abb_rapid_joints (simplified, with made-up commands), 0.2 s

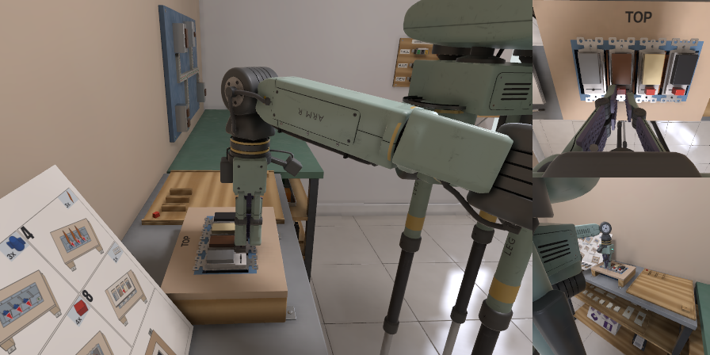R joints -71 101 74 124 72 96 134, 603 43 95, 2 0 -100, -17 -98 0, 13. Torso joints 590. Base. Camera 700 553 405, -23 -90 -37, -97 23 2
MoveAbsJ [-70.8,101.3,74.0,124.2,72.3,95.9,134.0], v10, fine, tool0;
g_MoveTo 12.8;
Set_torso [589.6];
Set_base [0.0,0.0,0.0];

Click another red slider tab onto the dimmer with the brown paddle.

MoveAbsJ [-70.6,101.6,73.9,123.8,71.4,96.5,134.1], v10, fine, tool0;
g_MoveTo 23.0;
Set_torso [588.6];
Set_base [0.0,0.1,0.0];
